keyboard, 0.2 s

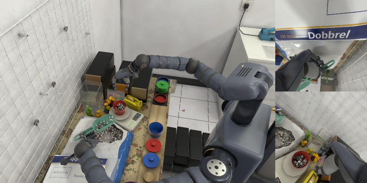R -74 855 972, -6 100 -1, -99 -5 14, 45, tips 15 17 125, 24 76 125, 6 76 125, -10 40 66, -21 39 60. L -251 938 692, -41 15 90, -41 -91 -3, 0, tips 16 -39 124, 22 -53 125, 3 -51 126, -12 -49 121, -26 -49 109. Base. Camera 1044, 2 67 74, 100 -3 0

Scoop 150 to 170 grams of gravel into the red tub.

R> x1 L> d2 r1
